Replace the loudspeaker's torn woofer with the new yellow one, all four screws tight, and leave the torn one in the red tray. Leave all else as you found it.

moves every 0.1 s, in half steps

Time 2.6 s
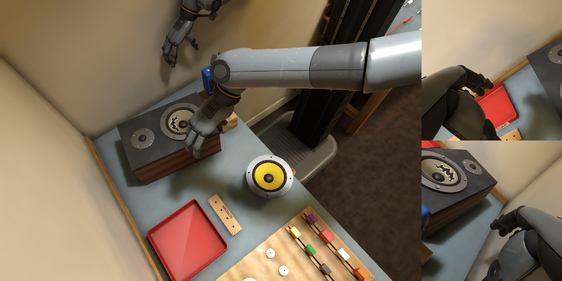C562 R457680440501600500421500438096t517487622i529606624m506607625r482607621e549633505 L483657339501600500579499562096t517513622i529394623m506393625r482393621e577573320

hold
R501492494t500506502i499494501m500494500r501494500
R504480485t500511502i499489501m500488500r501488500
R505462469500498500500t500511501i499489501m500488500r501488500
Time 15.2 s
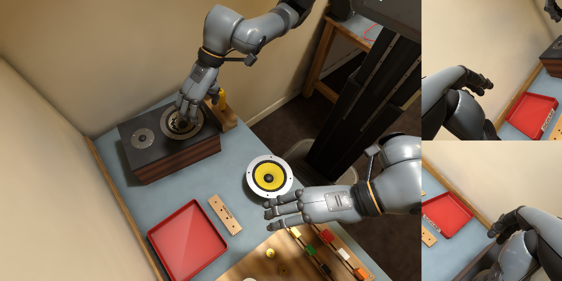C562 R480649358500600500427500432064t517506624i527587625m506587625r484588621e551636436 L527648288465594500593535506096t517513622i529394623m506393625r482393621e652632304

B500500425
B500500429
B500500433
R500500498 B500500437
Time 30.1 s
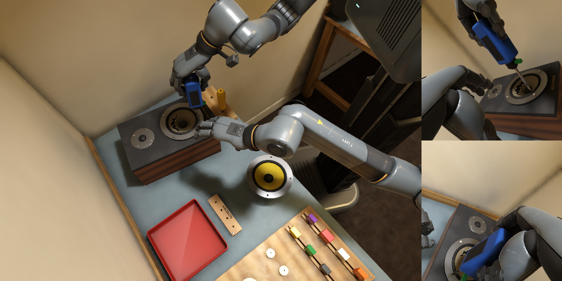C562 R473647371500600501401500484036t517521623i526573625m506574625r486565621e543645437 L491666342469594517585535460096t517513622i529394623m506393625r482393621e608650295

hold
hold
R498502500
R500510500
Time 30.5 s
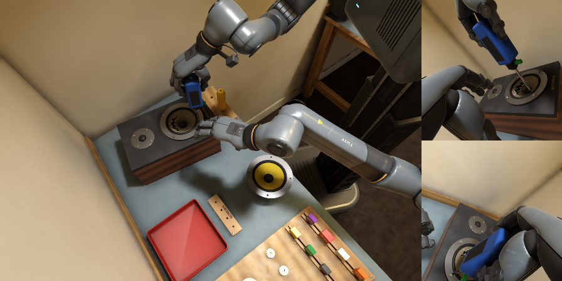C562 R473647371500600500401500484036t517521623i526573625m506574625r486565621e543645438 L491666342469594517584535460096t517513622i529394623m506393625r482393621e608650295

R500516502
R500518502
R500518502
R502516500
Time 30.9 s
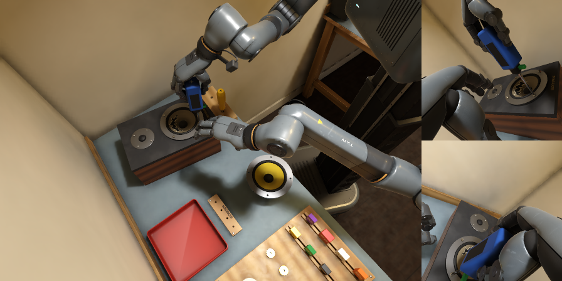C562 R473651371499600500401499484036t517521623i526573625m506574625r486565621e545646439 L491666342469594517584535460096t517513622i529394623m506393625r482393621e608650295

R502510500
R502512500
hold
hold
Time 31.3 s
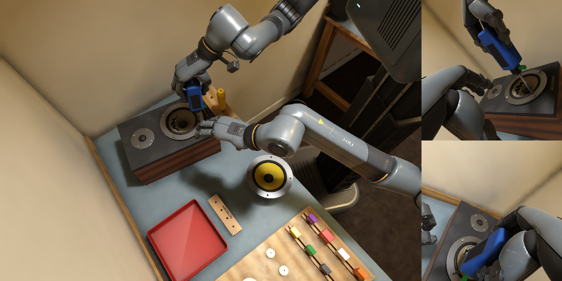C562 R473652371499600500401499484036t517521623i526573625m506573625r486565621e545646439 L491666342469593517584536460096t517513622i529394623m506393625r482393621e608650295

hold
hold
hold
hold
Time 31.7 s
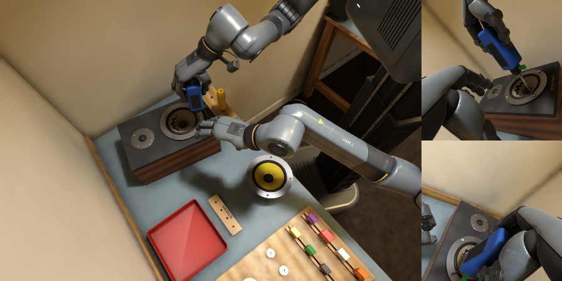C562 R473651371499600500401499484036t517521623i526573625m506573625r486565621e545646439 L491666342469593517584535460096t517513622i529394623m506393625r482393621e608650295

hold
hold
hold
Rm500488496
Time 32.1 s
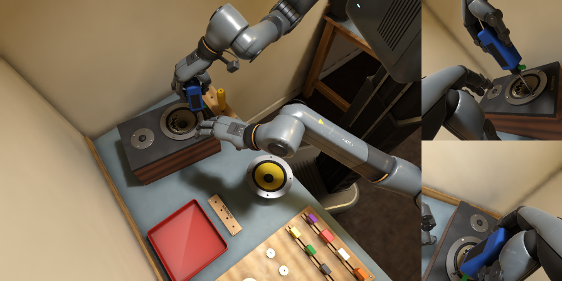C562 R473651371499600500401499484036t517521623i526573625m506573625r486565621e545646439 L491666342469593517584535460096t517513622i529394623m506393625r482393621e608650295

hold
hold
hold
hold
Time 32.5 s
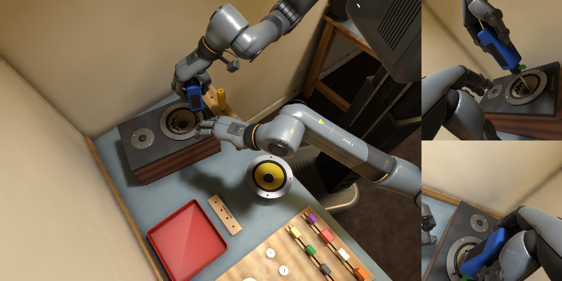C562 R473651371499600500401499484036t517521623i526572625m506573625r486565621e545646439 L491666342469593517584536460096t517513622i529394623m506393625r482393621e608650295

hold
hold
hold
hold
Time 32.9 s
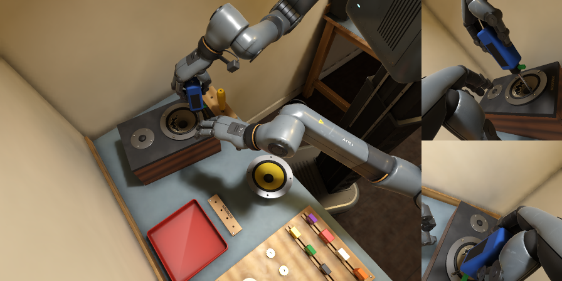C562 R473651371499600500401499484036t517521623i526572625m506573625r486565621e545646439 L491666342469593517584536460096t517513622i529394623m506393625r482393621e608650295

hold
hold
hold
hold
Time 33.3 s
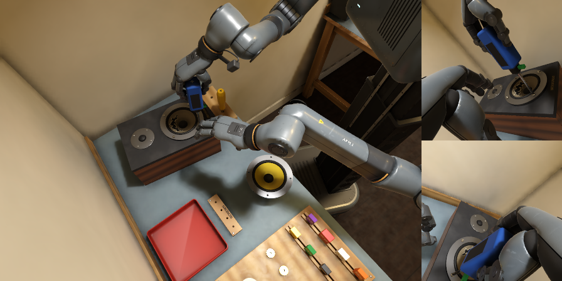C562 R473651371499600500401499484036t517521623i526572625m506573624r486565621e545646439 L491666342469593517584536460096t517513622i529394623m506393625r482393621e608650295

R498512500
R498508500
R500500500
R498490500
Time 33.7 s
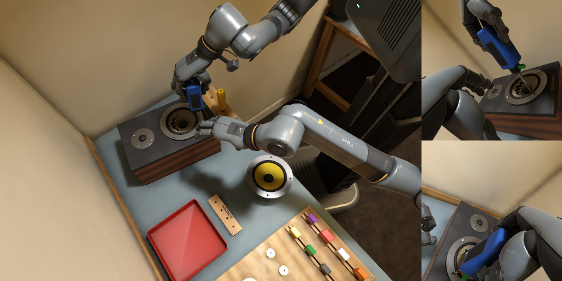C562 R473651371500600500401500484036t517521623i526572625m506573625r486565621e545646438 L491666342469593517584535460096t517513622i529394623m506393625r482393621e608650295

R493478497
R486470492
R465476484
R440486472e457468475
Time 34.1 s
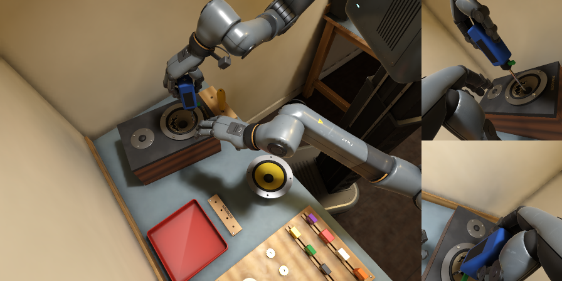C562 R467646368500600500401500484036t517521623i526572625m506573625r486565621e540643435 L491666342469593517584535460096t517513622i529394623m506393625r482393621e608650295

R427496466e448456480
R425498466e447452485
R436496472e458460481
R456496479e474472480
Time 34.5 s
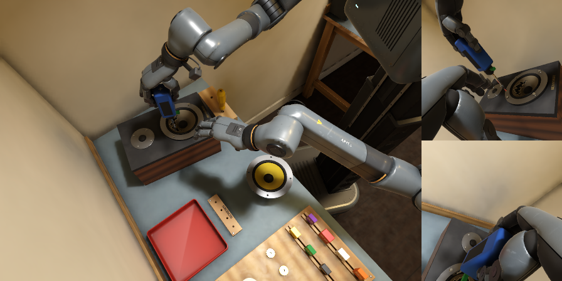C562 R452646361501600501401501483036t517521623i526573625m506573625r486565621e530633431 L491666342469594517585535460096t517513622i529394623m506393625r482393621e608650295

R480496489
hold
hold
hold
